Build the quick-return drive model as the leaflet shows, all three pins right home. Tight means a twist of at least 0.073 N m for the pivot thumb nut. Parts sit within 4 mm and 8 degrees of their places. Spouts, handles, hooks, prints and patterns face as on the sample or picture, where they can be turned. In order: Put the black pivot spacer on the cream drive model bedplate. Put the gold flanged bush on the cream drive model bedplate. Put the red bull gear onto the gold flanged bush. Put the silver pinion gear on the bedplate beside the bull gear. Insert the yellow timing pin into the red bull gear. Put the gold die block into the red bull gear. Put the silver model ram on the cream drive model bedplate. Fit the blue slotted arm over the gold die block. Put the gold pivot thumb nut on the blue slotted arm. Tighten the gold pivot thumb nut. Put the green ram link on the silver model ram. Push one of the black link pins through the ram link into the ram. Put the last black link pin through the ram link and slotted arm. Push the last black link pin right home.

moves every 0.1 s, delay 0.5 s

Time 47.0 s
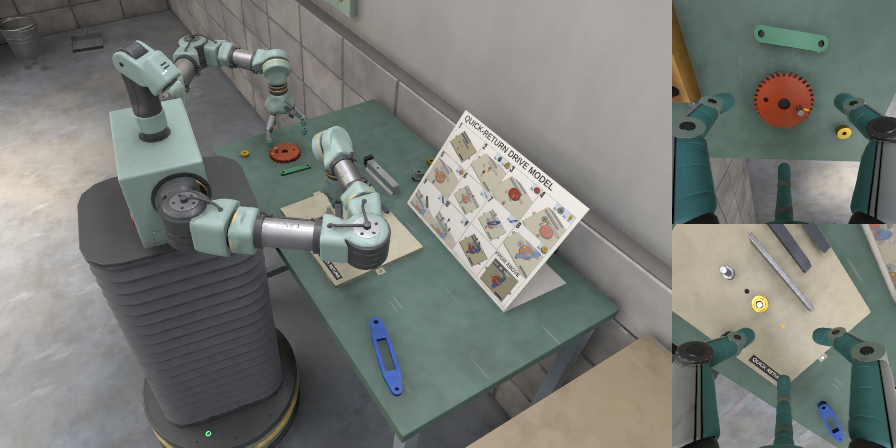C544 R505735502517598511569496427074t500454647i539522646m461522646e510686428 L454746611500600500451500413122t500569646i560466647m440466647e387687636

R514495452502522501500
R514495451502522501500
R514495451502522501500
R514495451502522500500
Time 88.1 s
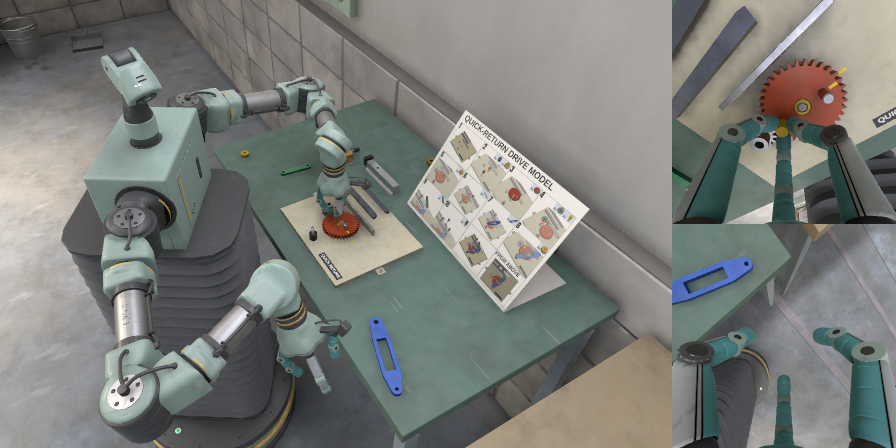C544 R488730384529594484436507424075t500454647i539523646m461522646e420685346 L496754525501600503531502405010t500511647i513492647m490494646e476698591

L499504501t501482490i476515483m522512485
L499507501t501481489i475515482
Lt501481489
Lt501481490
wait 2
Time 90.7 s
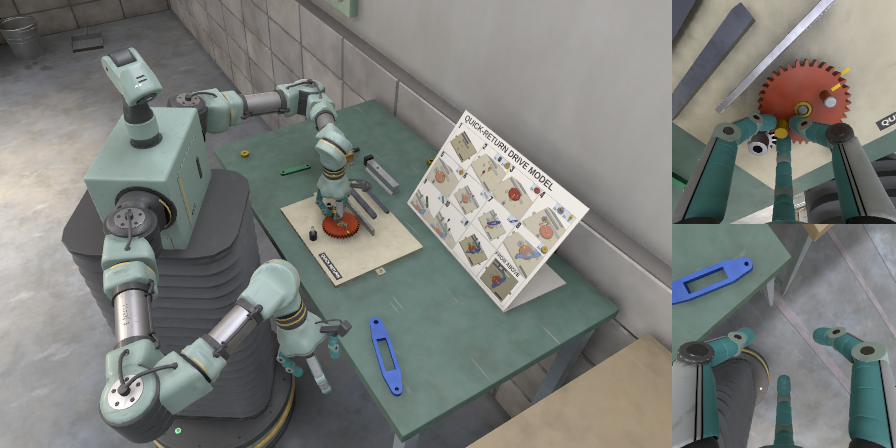C544 R488730384529594484436507424075t500454647i539523646m461522646e420685346 L496755525501600503531502405017t500515647i516491647m487492646e476700591

L499475501
L499461501
L498456501
L498459501
L499467501
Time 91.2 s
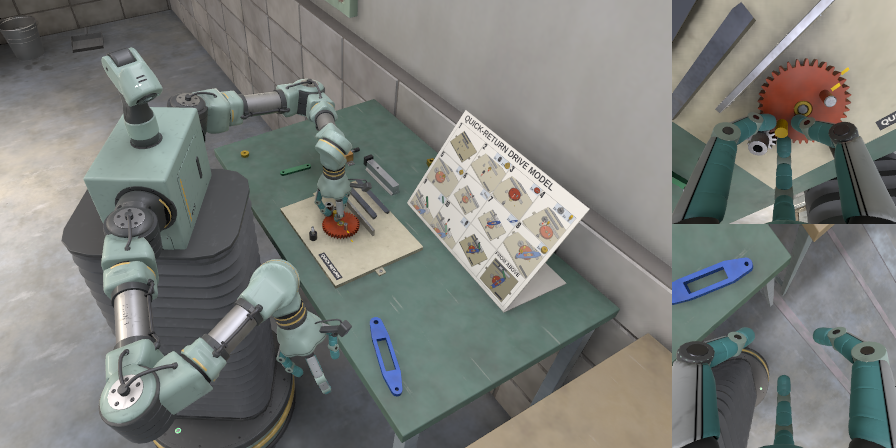C544 R488730384529594484436507424075t500454647i539523646m461522646e420685346 L496755525501600502531502405021t500518646i517491647m484491646e476700591

L499480501
hold
L499497501
hold
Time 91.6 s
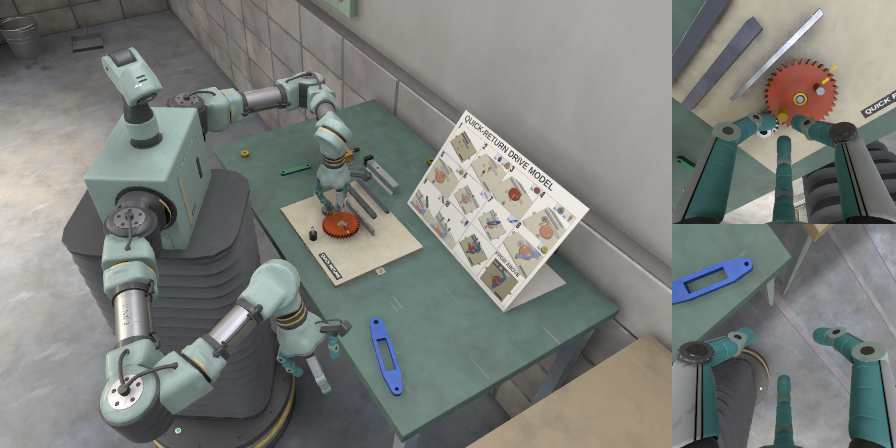C544 R488730384529594484436507424075t500454647i539523646m461522646e420685346 L496744525501600502531502405021t500518646i517491647m484491646e477693591

hold
B501499495
B502498482
B504495465
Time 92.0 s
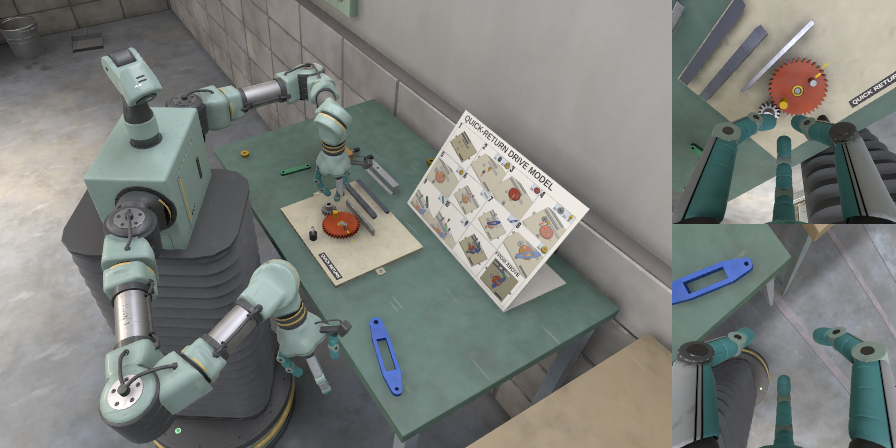C544 R488730384529594484436507424075t500454647i539523646m461522646e420685346 L496736525501600502531502405021t500518646i517491647m484491646e478687591

B505493450
B507491440
B507491437
B506492442
B505494454
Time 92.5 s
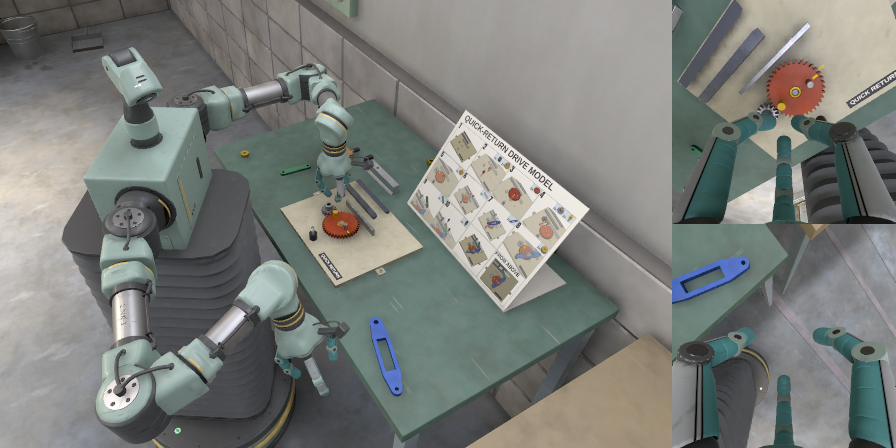C544 R486730382529594483434507425075t500454647i539523646m461522646e418685345 L497736523501600502529502404021t500518646i517491647m484491646e480687588

B503496470
B501498487
hold
hold
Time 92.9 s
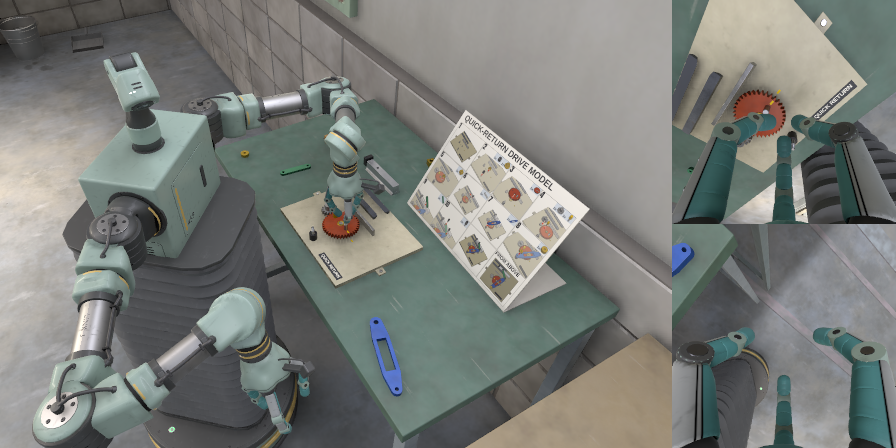C544 R469730363526594479422507437075t500454647i539523646m461522646e396685338 L504736500501600502512502401021t500518646i517491647m484491646e498687568

hold
hold
hold
hold
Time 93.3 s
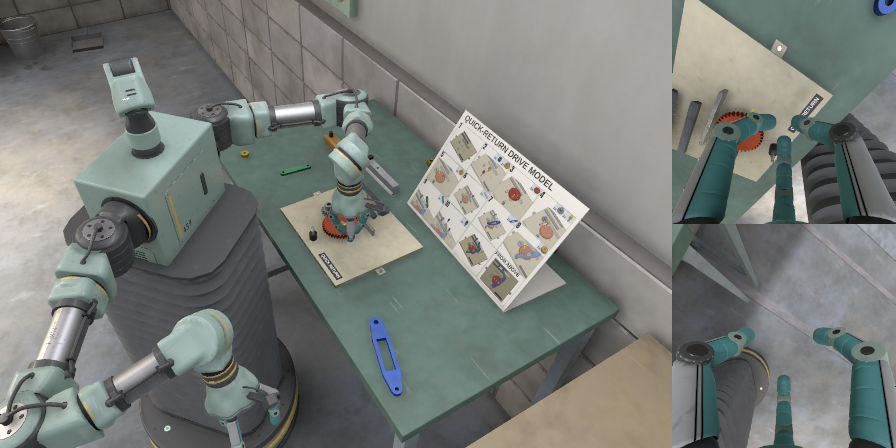C544 R458730354524594476417507445075t500454647i539523646m461522646e382685336 L506736486501600502503502400021t500518646i517491647m484491646e507687555

hold
hold
hold
hold
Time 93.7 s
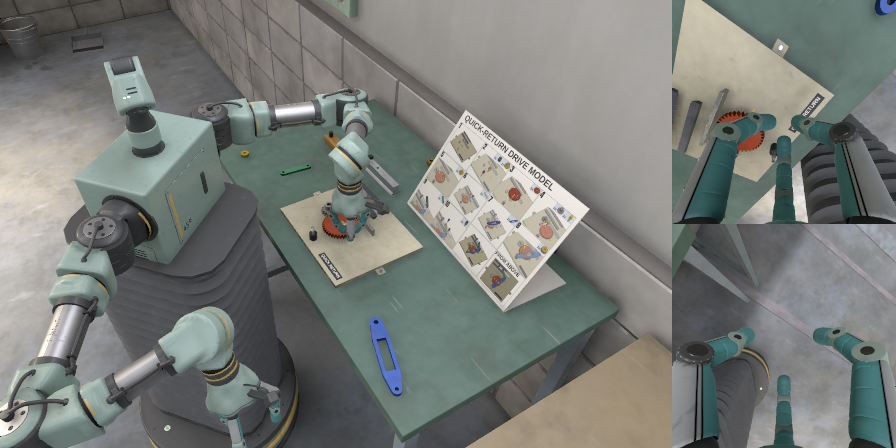C544 R458730354524594476417507445075t500454647i539523646m461522646e382685336 L506736487501600502503502400021t500518646i517491647m484491646e507687555

hold
L503499508499495498500t500509500i507496500m492495500
L506499515498490497500t500511500i509495500m490494500
L510499524496485495500i508495500
L513499529496482494500
L515499531495479493500
L515499531495478493500
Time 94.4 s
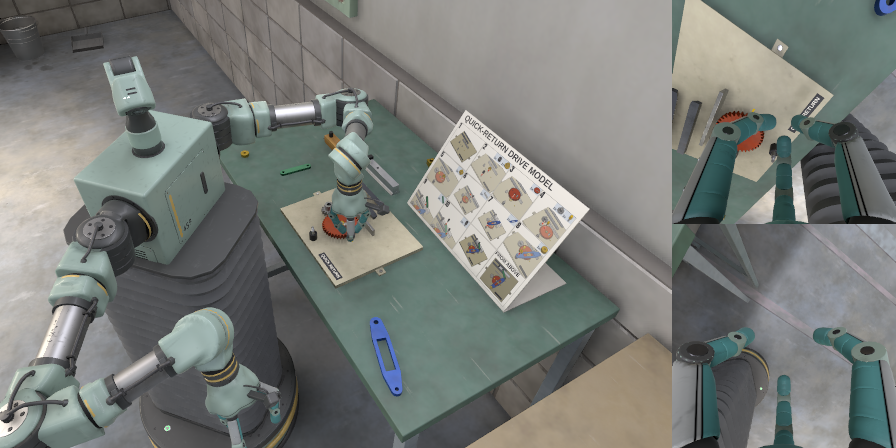C544 R458730354523594476417507445075t500454647i539523646m461522646e382685336 L506736487501600502503502400021t500518646i517491647m484491646e507687555

L515500531495478492500
L515499531496479492500
L515499531496479492500
L515499531495479493500
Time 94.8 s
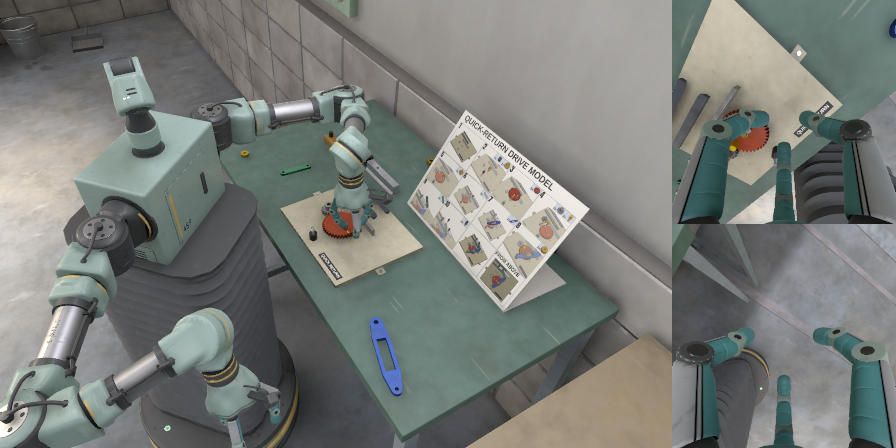C544 R458730354523594476417507445075t500454647i539523646m461522646e382685336 L509736493506600499518498402041t500529647i525486647m475486646e504688563

L515499531495479493500
L515500531495479493500
L515499531496478493500
L515500531496478494500
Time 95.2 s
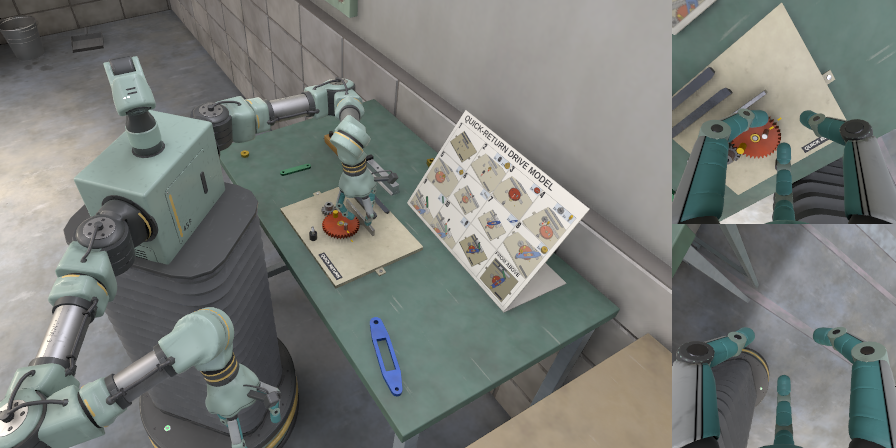C544 R458730354523594476417507445075t500454647i539523646m461522646e382685336 L515736504516599496543490410043t500529646i525485647m474485646e498690575

L516499531495478494500
L515499532495478495500
L516499532495478496500
L516499532495478498500
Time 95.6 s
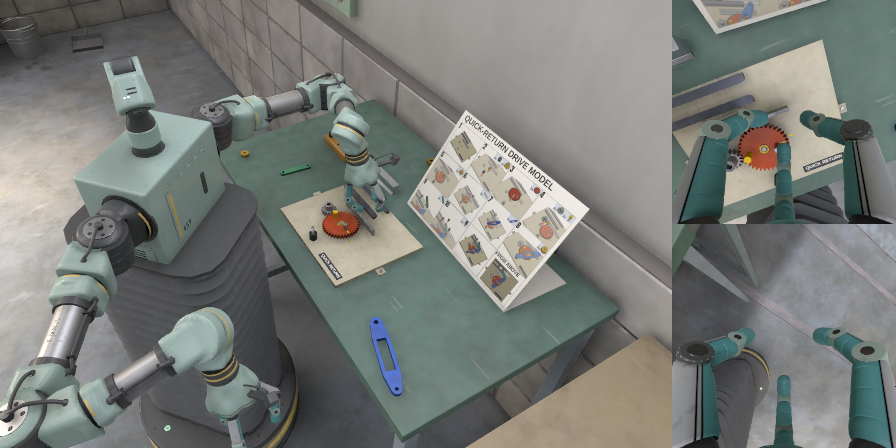C544 R458730354523594476417507445075t500454647i539523646m461522646e382685336 L521736514526597496563480425043t500529647i525485647m474485646e492691585

L517499532495478498500
L517499533494478499500
L517499533494478498500
L516499533494477499500
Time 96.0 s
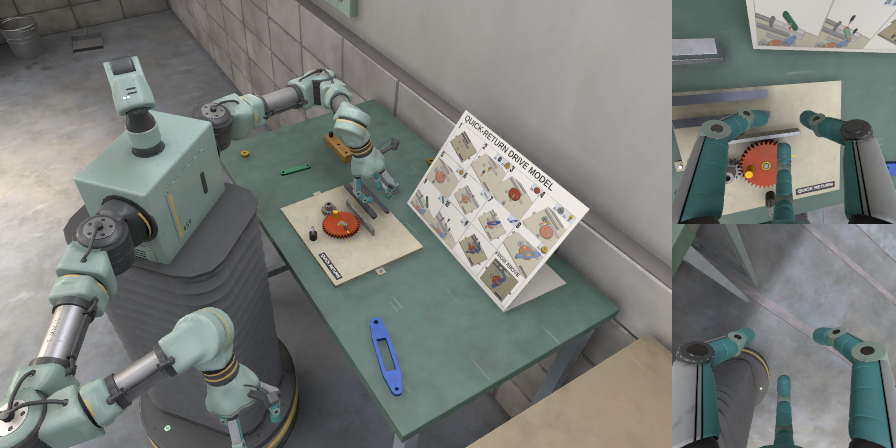C544 R458730354523594476417507445075t500454647i539523646m461522646e383685336 L528736525533594498579471447043t500529647i525485647m474485646e485692592

L516499532495477498500
L517499532495477498500
L517499532495478498500
L517499533495478499500
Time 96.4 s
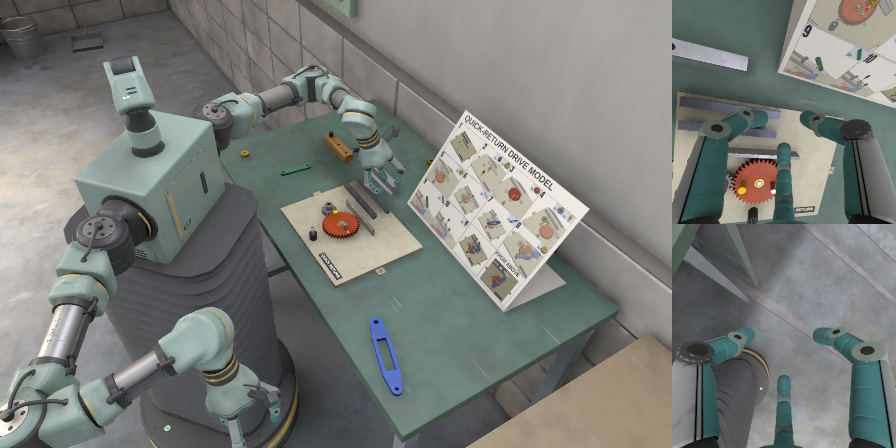C544 R458730354523594476417507445075t500454647i539523646m461522646e383685336 L534736537535594501590466472043t500529647i525485647m474485646e480692597

L516499533495478499500
L517499533495478499500
L517498532495478499500
L517499532494478500500
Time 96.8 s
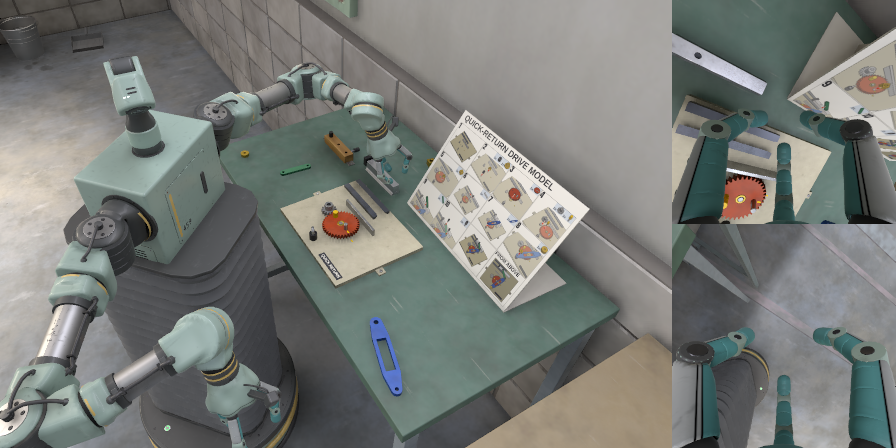C544 R458730354523594476417507445075t500454647i539523646m461522646e383685336 L540736548536593505593464501043t500529647i525485647m474485646e476692601

L516499532494477500500
L516499532495477500500
L517499531495477500500
L517499531495478500500
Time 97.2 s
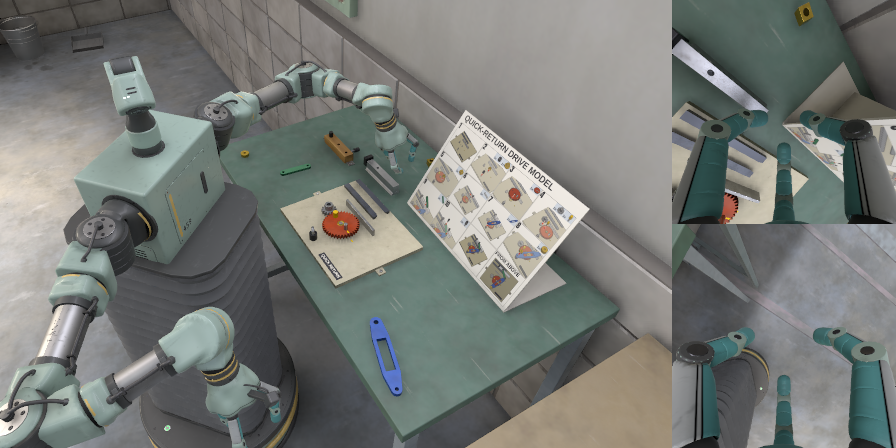C544 R458730354523594476417507445075t500454647i539523646m461522646e383685336 L546736559535593508590464525043t500529647i525485647m474485646e474692602

L517499532495478500500
L517498532495478501500
L517498532495477501500
L517498531495478500500
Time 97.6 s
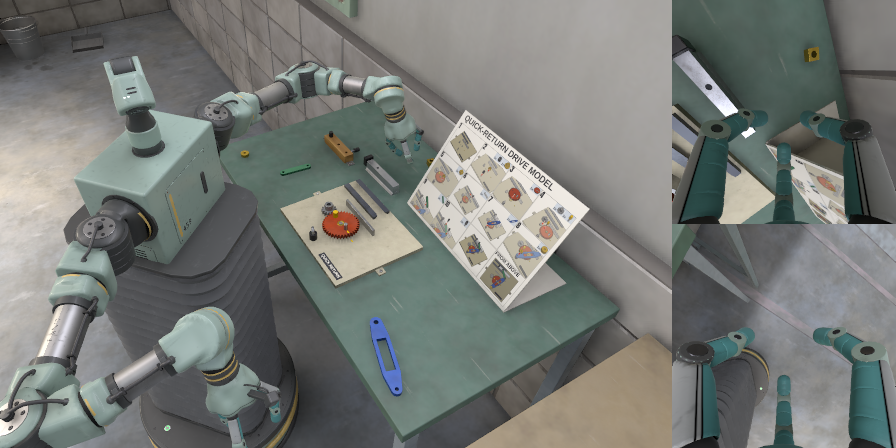C544 R458730354523594476417507445075t500454647i539523646m461522646e383685336 L552736570532594511579467551043t500529647i525485647m474485646e475692602

L517500530495479500500
L517503527496480500500
L515510520497485501500e520500480
L515517511499490501500e519498480
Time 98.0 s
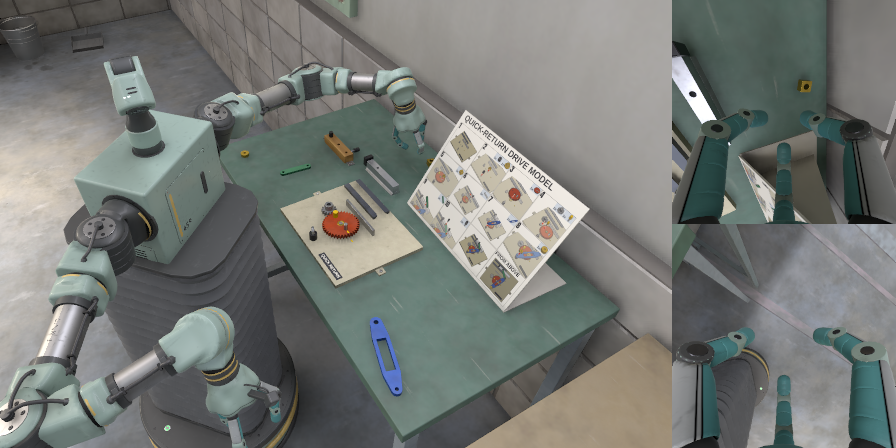C544 R458730354523594476417507445075t500454647i539523646m461522646e383685336 L560737583528595513560472575043t500529647i525485647m474485646e478693599

L515525502500495501500
L517529497
L516530495501499501500
L514527495
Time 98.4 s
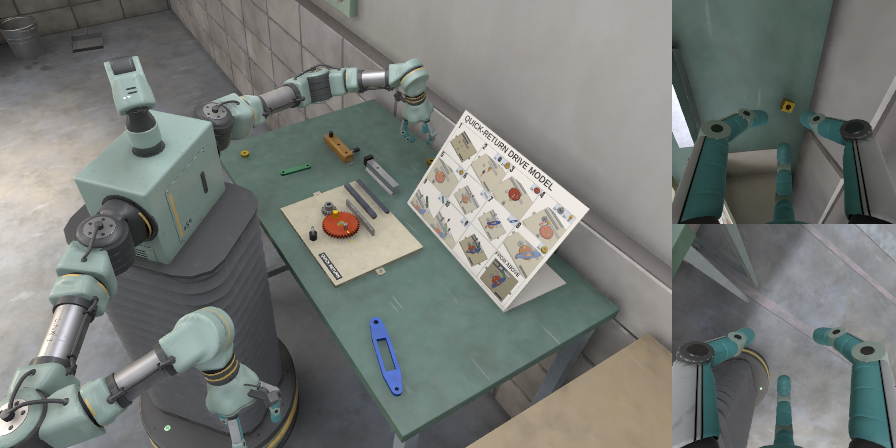C544 R458730354523594476417507445075t500454647i539523646m461522646e383685336 L566737594523596513538478590043t500529647i525485647m474485646e483693594

L508518497
hold
hold
hold
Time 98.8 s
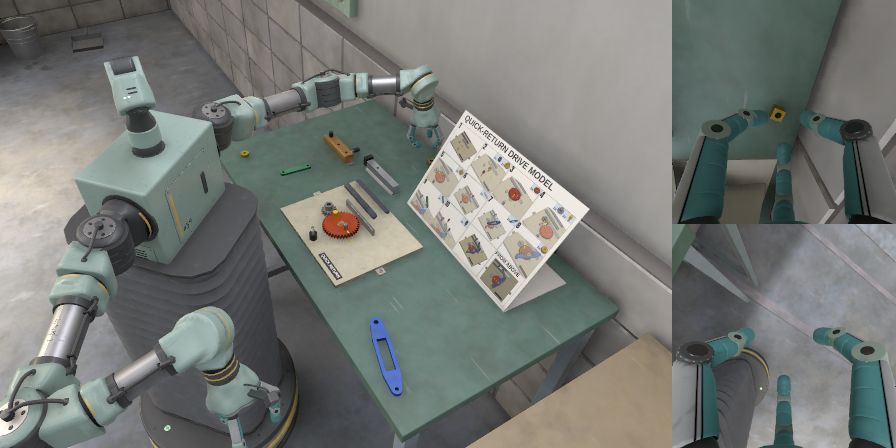C544 R458730354523594476417507445075t500454647i539523646m461522646e383685336 L571744596520597514530480593043t500529647i525485647m474485646e490693587

hold
hold
hold
hold
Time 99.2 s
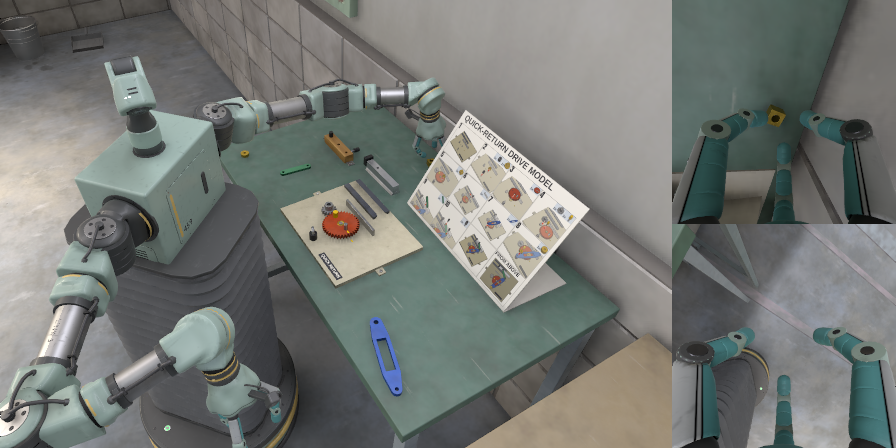C544 R458730354523594476417507445075t500454647i539523646m461522646e382685336 L576753595519597515529480593043t500529647i525485647m474485646e494696580

hold
hold
L498498499
L497498498
hold
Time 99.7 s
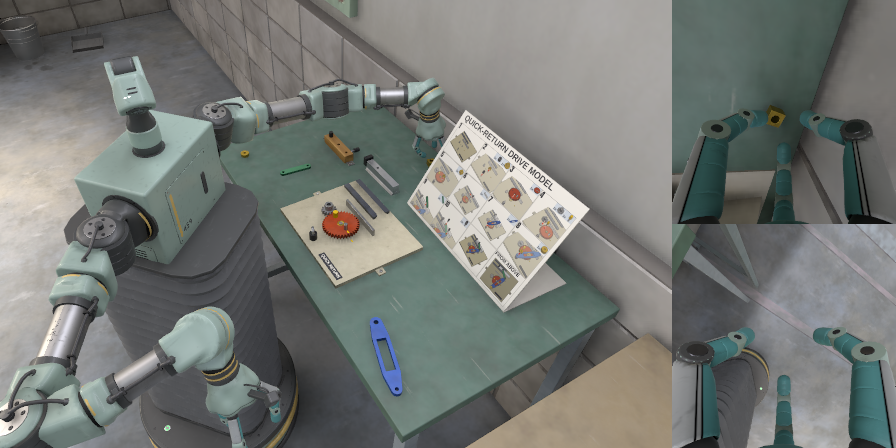C544 R458730354523594476417507445075t500454647i539523646m461522646e382685336 L576753595519597515529480593043t500529647i525485647m474485646e494696580

hold
hold
hold
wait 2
L498508498
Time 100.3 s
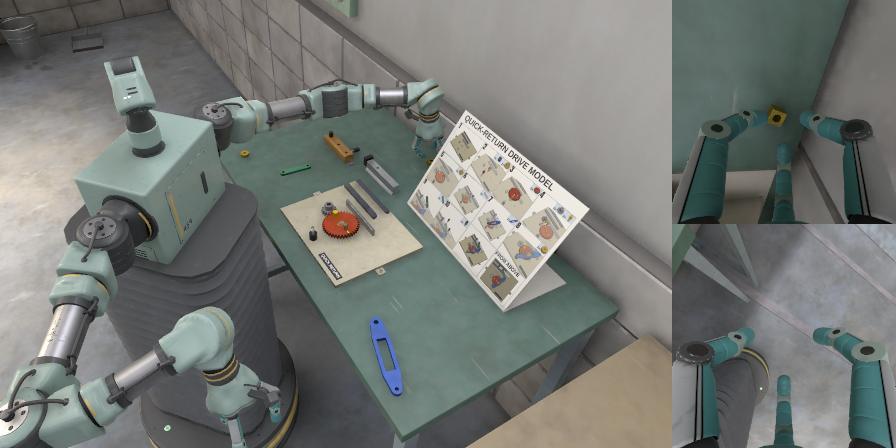C544 R458730354523594476417507445075t500454647i539523646m461522646e382685336 L576753595519597515529480593043t500529647i525485647m474485646e494696580

L498517497499499500500
L499522496
L499520498
L499513499
hold
L498500500
Lt500496500i497502500m503502500
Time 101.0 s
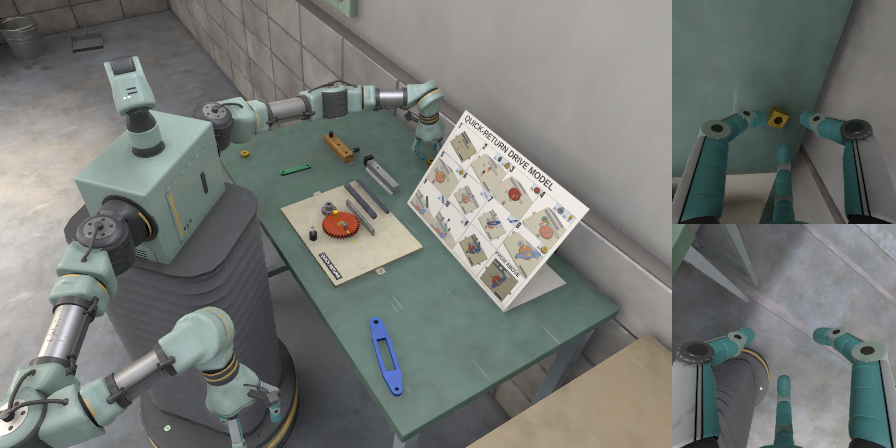C544 R458730354523594476417507445075t500454647i539523646m461522646e382685336 L576756594519597515529480594043t500529647i525485647m474485646e494698580

Lt500495500i496502500
Li496502500m503502500
Lt500495500i496502500m504502500
Lt500495500i496502500
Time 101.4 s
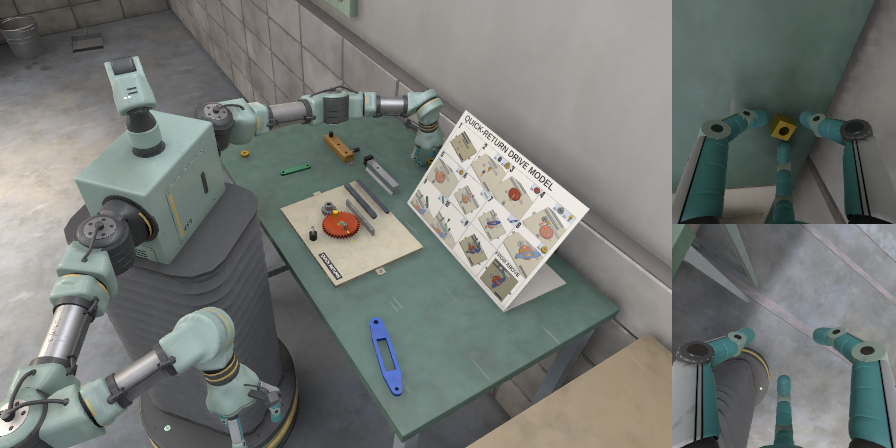C544 R458730354523594476417507445075t500454647i539523646m461522646e382685336 L576762594519597514529481594042t500529646i525486646m474485646e494700578

Lt500495500i496502500m503502500
Lt500495500i496502500m503502500
Lt500495500i496503500m503502500
Lt500501500i496503500m499500500
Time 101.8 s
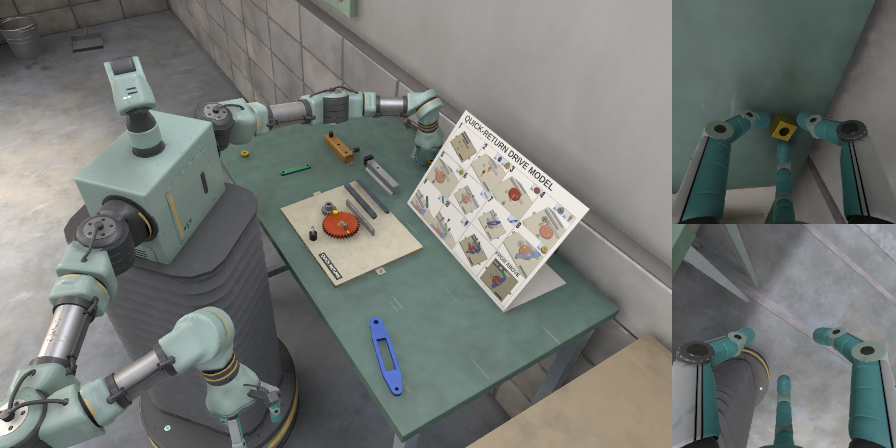C544 R458730354523594476417507445075t500454647i539523646m461522646e382685336 L576762594519597514529481594036t500525646i522487646m477487646e494700578

Lt500498499i497502499m503502499
Lt500494497i494504496m507504497
Lt500492497i494503496m509505496
Lt500494497i496502497m507504497
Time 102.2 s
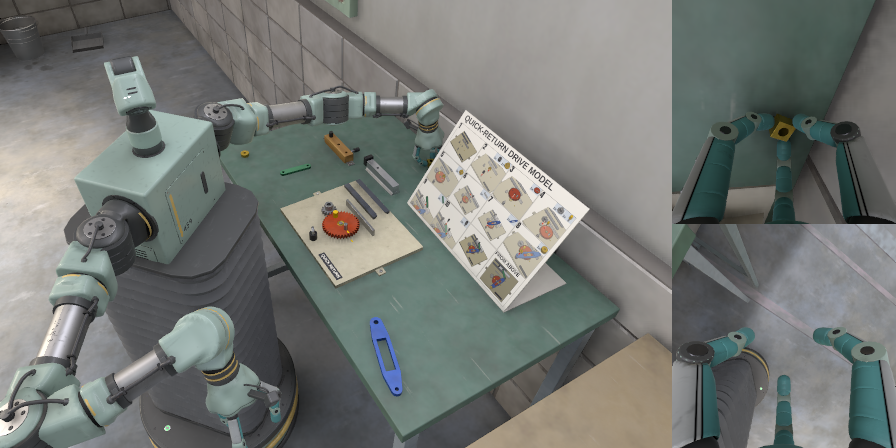C544 R458730354523594476417507445075t500454647i539523646m461522646e382685336 L576762594519597514529481594027t500520647i518489646m480488646e494700578

Li495503498m507505497
hold
hold
L498484499t500494498i494503497m507506497
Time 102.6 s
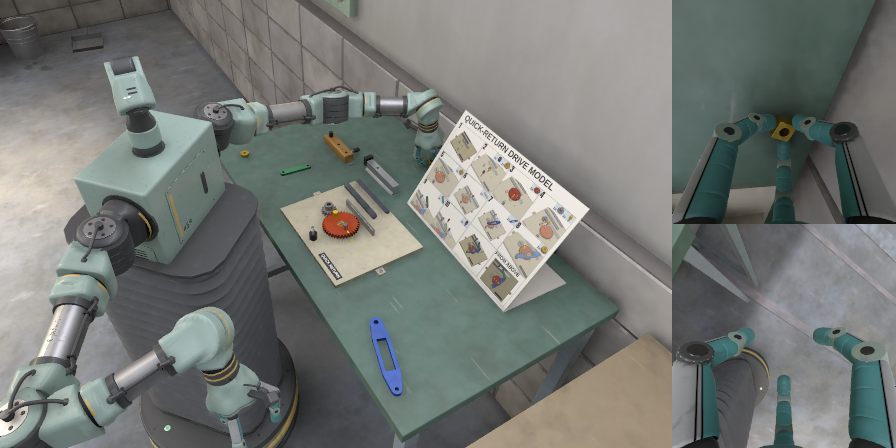C544 R458730354523594476417507445075t500454647i539523646m461522646e382685336 L576762594519597514529481594024t500520647i516491647m480489647e494700578

L498469499
L497452498i493503497
L494446495m508506496
L485453485t500493497i493504496m509507495e490476518
